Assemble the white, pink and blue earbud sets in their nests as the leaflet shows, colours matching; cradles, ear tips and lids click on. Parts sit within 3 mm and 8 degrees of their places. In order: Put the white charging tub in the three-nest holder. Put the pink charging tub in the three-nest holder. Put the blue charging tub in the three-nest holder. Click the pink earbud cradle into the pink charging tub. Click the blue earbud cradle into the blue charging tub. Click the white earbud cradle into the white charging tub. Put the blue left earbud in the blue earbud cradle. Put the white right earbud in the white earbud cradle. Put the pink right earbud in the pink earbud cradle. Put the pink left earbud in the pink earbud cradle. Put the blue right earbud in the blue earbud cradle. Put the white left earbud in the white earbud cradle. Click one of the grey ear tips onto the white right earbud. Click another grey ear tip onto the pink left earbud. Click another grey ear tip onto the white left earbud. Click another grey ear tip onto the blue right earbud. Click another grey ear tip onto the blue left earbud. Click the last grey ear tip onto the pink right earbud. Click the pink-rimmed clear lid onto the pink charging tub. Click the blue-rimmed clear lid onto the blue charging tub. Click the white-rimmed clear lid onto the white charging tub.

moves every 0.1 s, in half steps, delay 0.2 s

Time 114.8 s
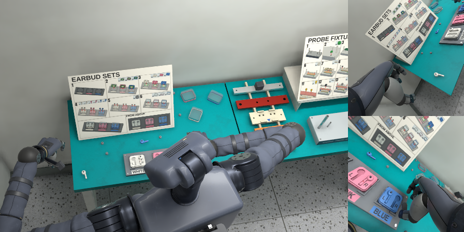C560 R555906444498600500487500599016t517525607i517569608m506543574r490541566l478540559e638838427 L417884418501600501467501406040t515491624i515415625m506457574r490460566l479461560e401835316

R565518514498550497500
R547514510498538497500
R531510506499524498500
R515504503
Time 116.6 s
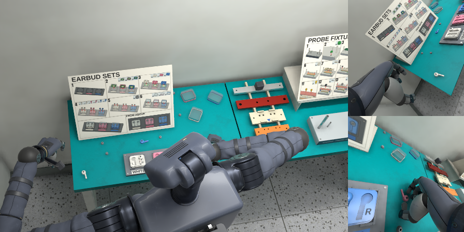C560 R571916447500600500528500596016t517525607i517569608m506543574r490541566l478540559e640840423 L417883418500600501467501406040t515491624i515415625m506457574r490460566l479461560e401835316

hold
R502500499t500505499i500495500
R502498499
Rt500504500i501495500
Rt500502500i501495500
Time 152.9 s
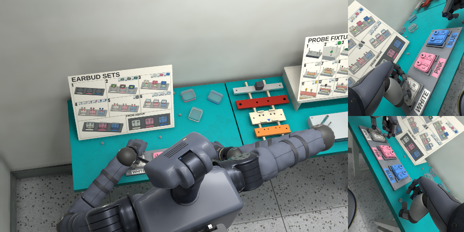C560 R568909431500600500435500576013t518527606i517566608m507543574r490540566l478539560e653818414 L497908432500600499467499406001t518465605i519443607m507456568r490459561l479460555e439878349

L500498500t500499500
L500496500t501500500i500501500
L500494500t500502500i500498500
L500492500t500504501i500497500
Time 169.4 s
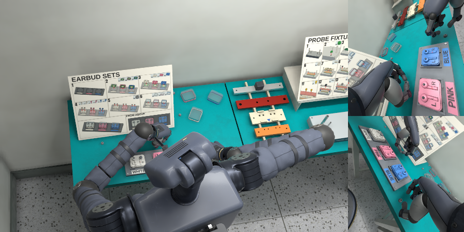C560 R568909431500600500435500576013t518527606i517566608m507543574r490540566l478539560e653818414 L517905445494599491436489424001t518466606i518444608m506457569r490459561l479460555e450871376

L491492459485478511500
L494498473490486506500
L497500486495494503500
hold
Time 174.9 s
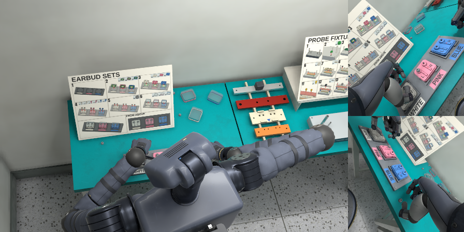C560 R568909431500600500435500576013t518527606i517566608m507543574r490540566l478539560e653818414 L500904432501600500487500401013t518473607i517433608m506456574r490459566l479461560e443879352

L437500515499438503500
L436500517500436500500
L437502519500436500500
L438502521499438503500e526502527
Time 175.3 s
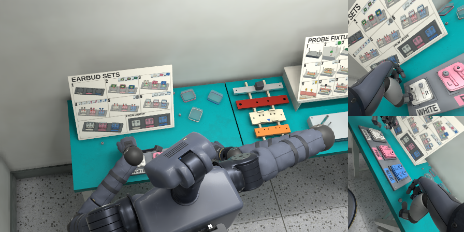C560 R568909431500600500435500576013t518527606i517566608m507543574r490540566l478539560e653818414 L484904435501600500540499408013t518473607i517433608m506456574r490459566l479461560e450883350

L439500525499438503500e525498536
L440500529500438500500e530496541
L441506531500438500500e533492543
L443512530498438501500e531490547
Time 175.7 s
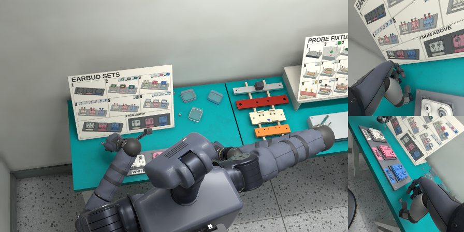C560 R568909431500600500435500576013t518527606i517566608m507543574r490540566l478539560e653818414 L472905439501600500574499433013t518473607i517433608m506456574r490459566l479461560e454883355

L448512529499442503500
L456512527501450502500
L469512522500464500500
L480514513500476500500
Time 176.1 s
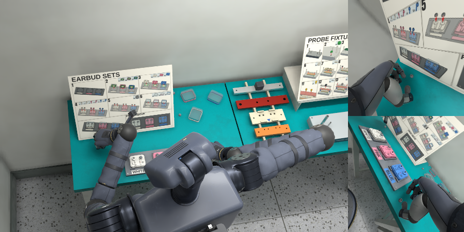C560 R568909431500600500435500576013t518527606i517566608m507543574r490540566l478539560e653818414 L460907446501600500596499473013t518473607i517433608m506456574r490459566l479461560e461881365

hold
L498502501
L500500500
hold
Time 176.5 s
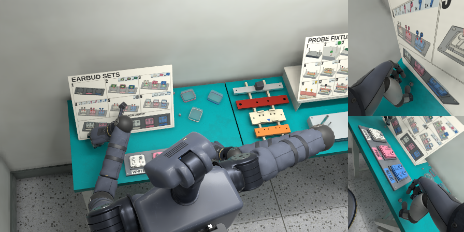C560 R568909431500600500435500576013t518527606i517566608m507543574r490540566l478539560e653818414 L455909449501600500600499492013t518473607i517433608m506456574r490459566l479461560e464879370

hold
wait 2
L500512500
L502524499
L502528499
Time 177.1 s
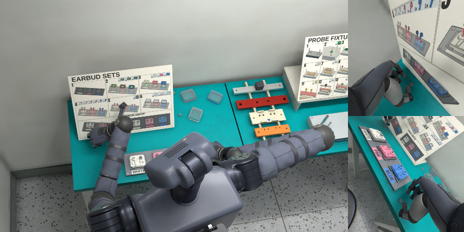C560 R568909431500600500435500576013t518527606i517566608m507543574r490540566l478539560e653818414 L455910449501600500600499492013t518473607i517433608m506456574r490459566l479461560e464879369

L500526500
L500522500
L500514500
hold
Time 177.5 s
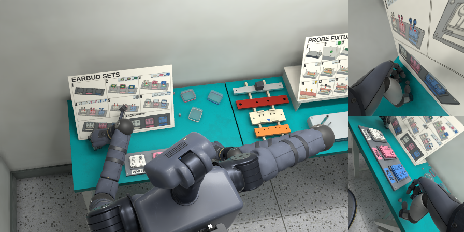C560 R568909431500600500435500576013t518527606i517566608m507543574r490540566l478539560e653818414 L455916449501600500600499492013t518473607i517433608m506456574r490459566l479461560e465880368

hold
Lt500496500i501504501
L500498500t500491500i501508501
Lt500498499i500502499m500500499r500500499l500500499
Lt500499499i500501499m500500497r500500497l500500498
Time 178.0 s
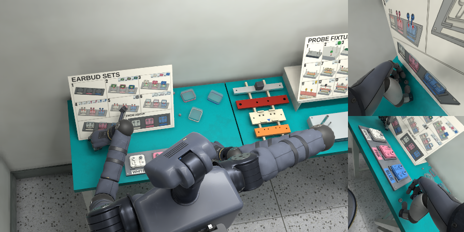C560 R568909431500600500435500576013t518527606i517566608m507543574r490540566l478539560e653818414 L455917449501600500600499492012t518472607i517434607m506456574r490459566l479461560e465880368

L500500500500498500500t500500499i500500499l500500497
Lm500500497r500500497
Lt500497501i500504501m500500503r500501503l500500502
Lt500496501i500504501m500500503
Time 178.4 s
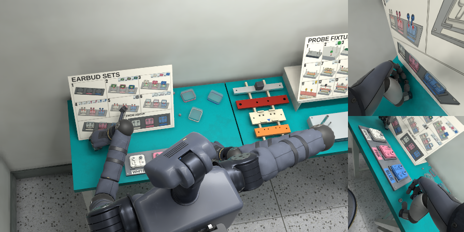C560 R568909431500600500435500576013t518527606i517566608m507543574r490540566l478539560e653818414 L455917449501600500600499493006t518468606i518438607m506456572r490459563l479461558e465880368

Li501504501
Lt500499500i500501500
Lt500500498i500502498m500500499r500499499l500500499
Lm500500497r500500497l500500497
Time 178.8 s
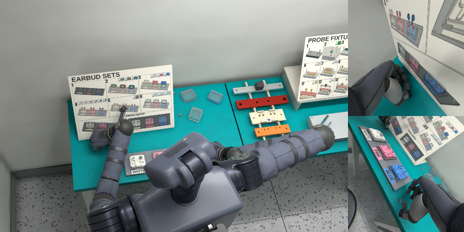C560 R568909431500600500435500576013t518527606i517566608m507543574r490540566l478539560e653818414 L455916449501600500600499493001t518465607i519441609m506456574r490460566l479461560e465880368

Lt500499499i500503499
Lm500500497r500500497l501500497
Lm500500497l500499498
Lt500498500r499499498
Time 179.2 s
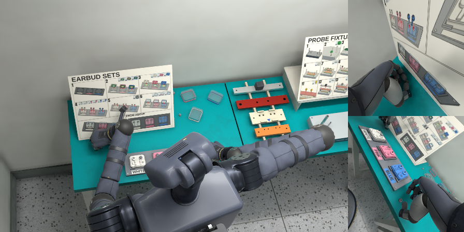C560 R568909431500600500435500576013t518527606i517566608m507543574r490540566l478539560e653818414 L455916449501600500600499493001t518465605i518442607m506456571r491460564l479461557e465880368

hold
hold
L500494500
L501484497500502500500
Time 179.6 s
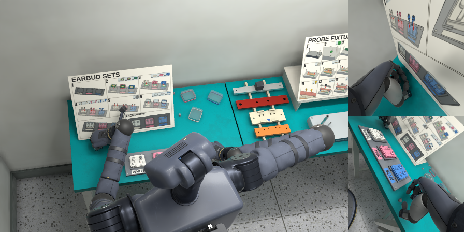C560 R568909431500600500435500576013t518527606i517566608m507543574r490540566l478539560e653818414 L455916449501600500600499493001t517465606i518442608m506456569r490459561l478460555e465880368

L514470492501508497500
L533460481499516494500
L555454467498528488500e492508477
L572454457496540484500
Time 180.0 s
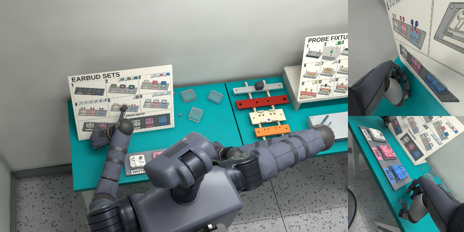C560 R568909431500600500435500576013t518527606i517566608m507543574r490540566l478539560e653818414 L457912448502600500599498489001t517465606i518443608m506456569r490459561l478460555e465881367

L584466453495544482500
L588478453493546483500
L582490454491542484500
L572498460492538486500
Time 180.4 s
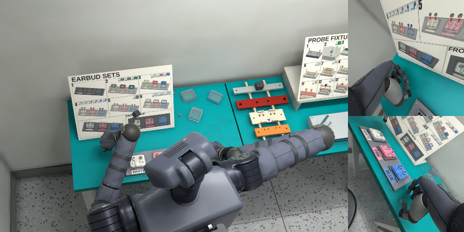C560 R568909431500600500435500576013t518527606i517566608m507543574r490540566l478539560e653818414 L474903438513599495591486461001t517465606i518443608m506456569r490459561l478460555e465884360

L553502472494528490500
L534500483496518493500
L516500491
L505500497499502498500
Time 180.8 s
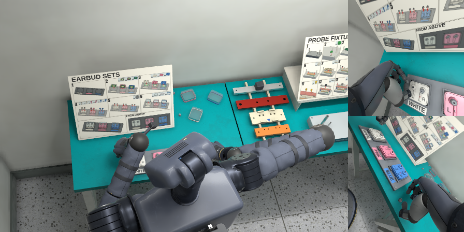C560 R568909431500600500435500576013t518527606i517566608m507543574r490540566l478539560e653818414 L488902430519597486577477440001t517465606i518443608m506456569r490459561l478460555e467885356

hold
hold
hold
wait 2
L500512500496500497500
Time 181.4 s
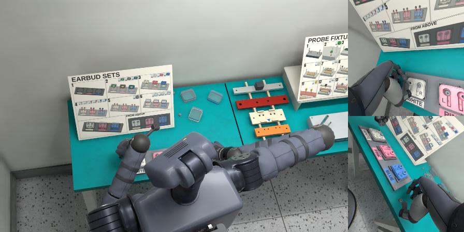C560 R568909431500600500435500576013t518527606i517566608m507543574r490540566l478539560e653818414 L489902430520597485575475439001t517465606i518443608m506456569r490459561l478460555e468885356

L501524502495500496500
L501522502496500497500
L500514500
L502508499e493500499
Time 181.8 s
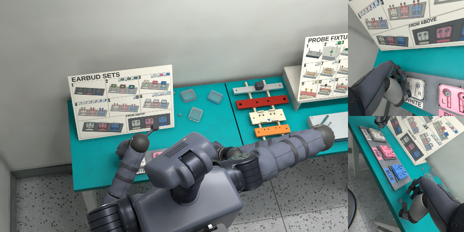C560 R568909431500600500435500576013t518527606i517566608m507543574r490540566l478539560e653818414 L490905430521596483575473439001t517465606i518443608m506456569r490459561l478460555e468886356

hold
L502500499
L503500496501500502500
L504500495510500513500t501498499
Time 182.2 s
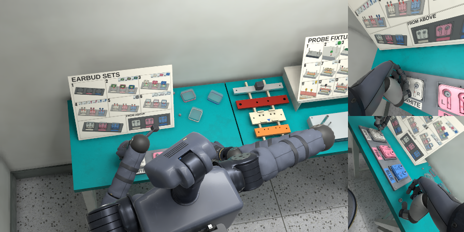C560 R568909431500600500435500576013t518527606i517566608m507543574r490540566l478539560e653818414 L490907430521596482575472440001t517465606i518443608m506456569r490459561l478460555e467886355

L503500496519500521500
L502500499520500523500
L502502499516500521500
L502504499511502512500
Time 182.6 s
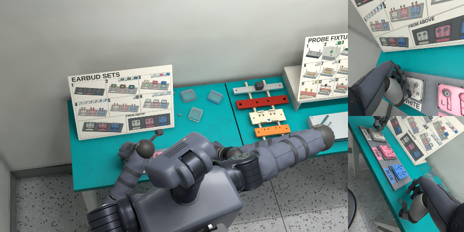C560 R568909431500600500435500576013t518527606i517566608m507543574r490540566l478539560e653818414 L490907429509599493577489438001t518465606i518443608m506456569r490459561l478460555e466886353

L499506498505500504500
hold
hold
hold
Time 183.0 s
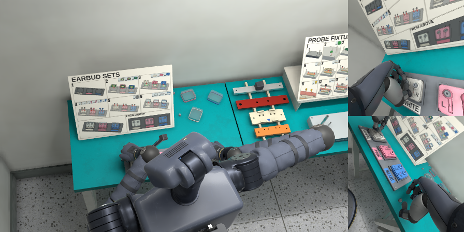C560 R568909431500600500435500576013t518527606i517566608m507543574r490540566l478539560e653818414 L490908429503600498578497437001t518465606i518443608m506456569r490459561l478460555e465886351

hold
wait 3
L500500500t500499500i500501500
L500498500t500499500i500501500
L500494500t500502500i500498500
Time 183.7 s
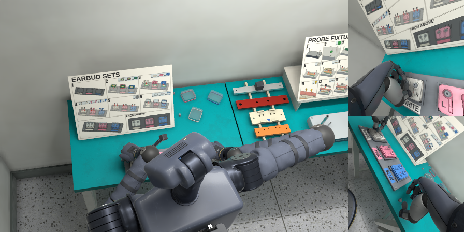C560 R568909431500600500435500576013t518527606i517566608m507543574r490540566l478539560e653818414 L490908429503600498578496437001t518465606i518443608m506456569r490459561l478460555e465886351

L500490500t500503500i500497500
L502488499t500504500i499495500m500500501r500500501
L504488495501500502500t500502500m500500502r500500502l500500502
L512492489502500503500l501501503
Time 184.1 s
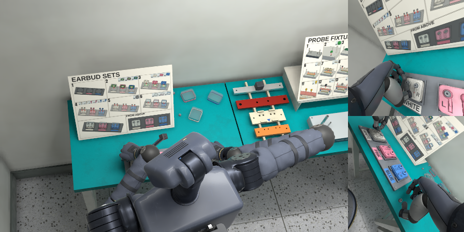C560 R568909431500600500435500576013t518527606i517566608m507543574r490540566l478539560e653818414 L490906429503600498578496437004t518467606i518440608m506456569r490459561l478460555e466886352

L518498483505500504500m500500502r500500502
L514506488m500500502r500500502l501501502
L504510495m500500502r500500502
L500512500m500500502r500500502l500500501
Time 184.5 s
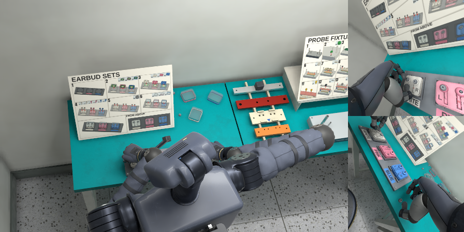C560 R568909431500600500435500576013t518527606i517566608m507543574r490540566l478539560e653818414 L493905427501600500578500437006t518468606i518437608m506456571r490460564l479461558e467887351

L500510500m500500502l500500501
L500508500m500500502
hold
hold
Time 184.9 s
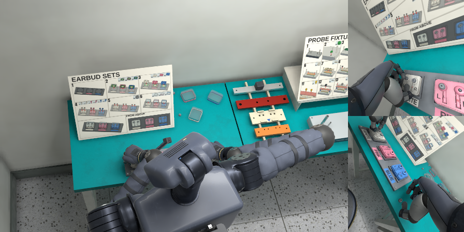C560 R568909431500600500435500576013t518527606i517566608m507543574r490540566l478539560e653818414 L493907427500600501578500437006t518468606i518438607m506457573r490460566l479461559e467887350

L501494497t499505500i499495501
L498482497497502499500t499512501i498484501
L488466495498510501500t498514502i498481501
L474458490500522500500i498488501e454492500
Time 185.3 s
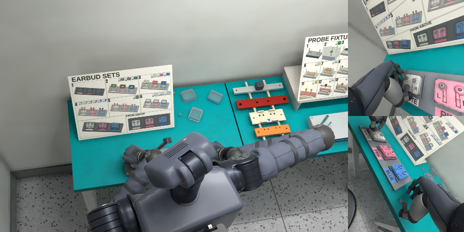C560 R568909431500600500435500576013t518527606i517566608m507543574r490540566l478539560e653818414 L493906427500600500578500437010t517471606i517435608m506457574r490460566l479461560e467887350

L450462480500536500500t499507501i499496501
L432470474500548500500i500501500
L425484469500556500500i500501500
L424494467500558500500
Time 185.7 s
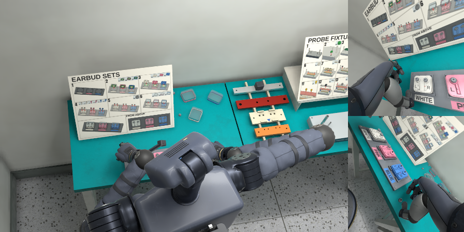C560 R568909431500600500435500576013t518527606i517566608m507543574r490540566l478539560e653818414 L485898424500600500563500422031t516484608i515420609m506457574r490460566l479461560e458886349

L424498467500560500500
L424500467499560498500
L424502467499558498500e385400418
L425500469501558497500e396386425
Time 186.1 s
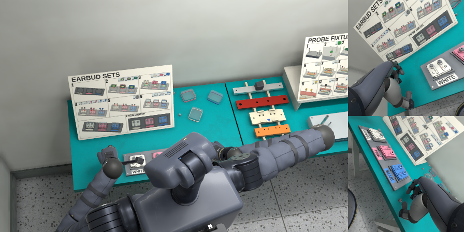C560 R568909431500600500435500576013t518527606i517566608m507543574r490540566l478539560e653818414 L468896417499600500523500403032t516486608i516421609m506457574r490460566l479461560e433877333

L431500470501554497500
L440500474502546499500
L454500482502532499500
L469500490499520498500
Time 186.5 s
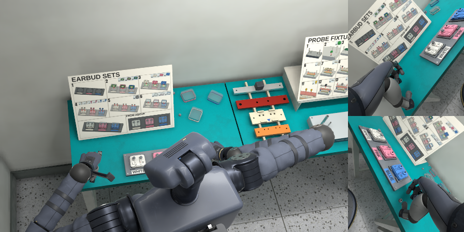C560 R568909431500600500435500576013t518527606i517566608m507543574r490540566l478539560e653818414 L453896410500600500480500402032t516486608i516421609m506457574r490460566l479461560e411854317

L484500495499510498500
L495500498500504500500
hold
hold
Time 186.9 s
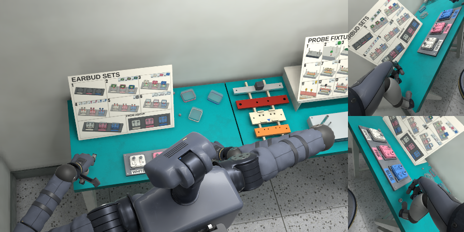C560 R568909431500600500435500576013t518527606i517566608m507543574r490540566l478539560e653818414 L447896408500600500467500406032t516486608i516421609m506457574r490460566l479461560e405843313

hold
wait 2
R502512499
R503524496
R501528497
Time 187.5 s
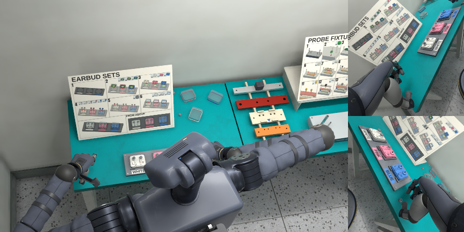C560 R568910431500600500435500576013t518527606i517566608m507543574r490540566l478539560e653818414 L447896408500600500467500406032t516486608i516421609m506457574r490460566l479461560e405843313

R500526500
R500522500
R502514499
hold
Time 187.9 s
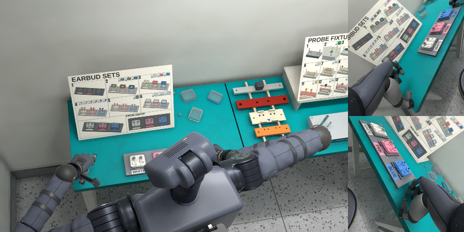C560 R568916431500600500435500576013t518527606i517566608m507543574r490540566l478539560e651822416 L447896408500600500467500406032t516486608i516421609m506457574r490460566l479461560e405843313

R500502500
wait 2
R499500498t500504500i500496500
Rt500505500
Ri501495500
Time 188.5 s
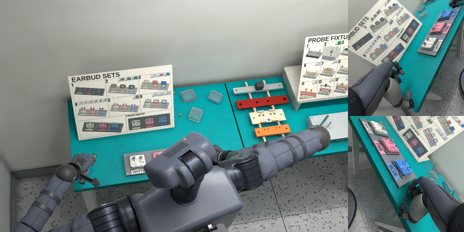C560 R568916431500600500435500576013t518527606i517566607m507543574r490540566l478539560e651822416 L447896408500600500467500406032t516486608i516421609m506457574r490460566l479461560e405843313

Rt500503500i501495500
R500498500
Rt500502500i500496501
Rt500502500i500498500
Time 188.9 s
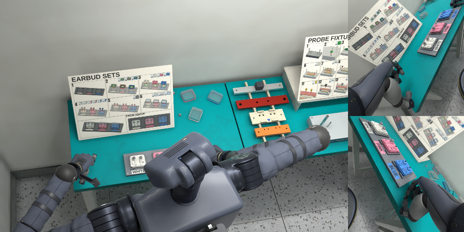C560 R568916430500600500435500576004t518533607i519559608m507543574r490540566l478539560e651822416 L447896408500600500467500406032t516486608i516421609m506457574r490460566l479461560e405843313

Rt500503500
Rt500499499i500498499
Rt500500499i500497499m500500498r500501498l501501498
Rt500501499m500500497r500500497
Rl501500497
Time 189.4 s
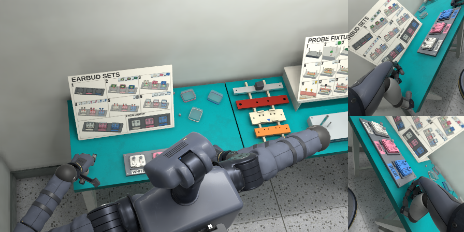C560 R568916430500600500435500576002t517534607i518558608m507543574r490540566l478539560e651822416 L447896408500600500467500406032t516486608i516421609m506457574r490460566l479461560e405843313

Rm500500497r500500497l500500498
Rl500500498
Rm500501498r500501498
R500494500l500501499
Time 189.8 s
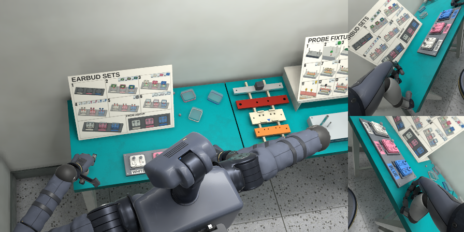C560 R568916430500600500435500576001t517534606i518557608m507543569r490540562l479539556e651822416 L447896408500600500467500406032t516486608i516421609m506457574r490460566l479461560e405843313

R498486501
R486472508498500497500t500502499i500497499
R470460517493500492500
R448454529487500489500e471512542
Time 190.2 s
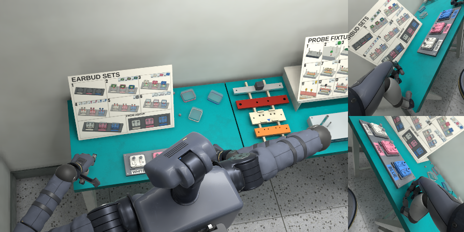C560 R568914430501600499435501576002t517534606i519557608m507544568r490541561l478540555e651821415 L447896408500600500467500406032t516486608i516421609m506457574r490460566l479461560e405843313

R429454537483500486500
R427466537482498485500
R433480533484500484500
R449490524489500488500
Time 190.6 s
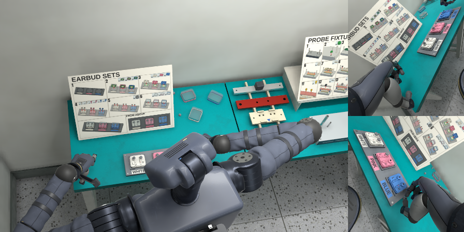C560 R554904438510599488435516575001t517534606i518556608m507544568r490541561l478540555e642826428 L447896408500600500467500406032t516486608i516421609m506457574r490460566l479461560e405843313

R467496514492500493500 L499500498
R485498506
hold
hold
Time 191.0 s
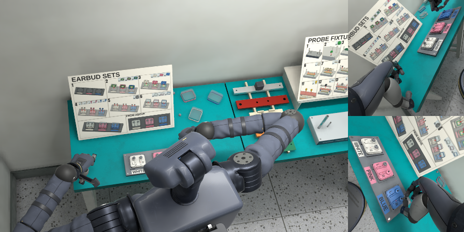C560 R546902441517597481437525573001t517534606i518556608m507544568r490541561l478540555e633829435 L447896408500600500467500406032t516486608i516421609m506457574r490460566l479461560e405843313

hold
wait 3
R500512500498500501500
R501524502497500502500
R501522502
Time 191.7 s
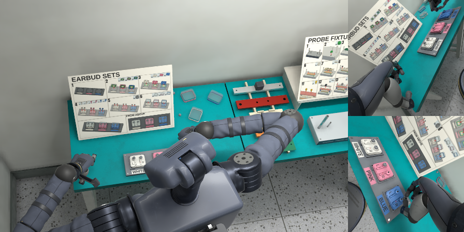C560 R546902441516597482437525573001t517534606i518556608m507544568r490541561l478540555e633829435 L447896408500600500467500406032t516486608i516421609m506457574r490460566l479461560e405843313

R500514500
R501506497
R503502496
R503502496
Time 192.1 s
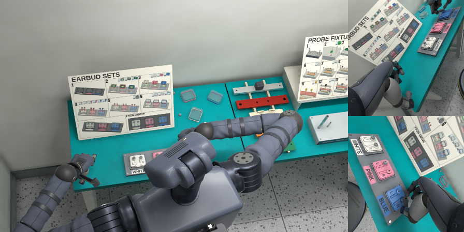C560 R546907442516597480436525573001t517534606i518556608m507544568r490541561l478540555e633831435 L447896408500600500467500406032t516486608i516421609m506457574r490460566l479461560e405843313

R503502496501502502500
R503500498510502510500
R503500498521500518500
R503500496525500520500
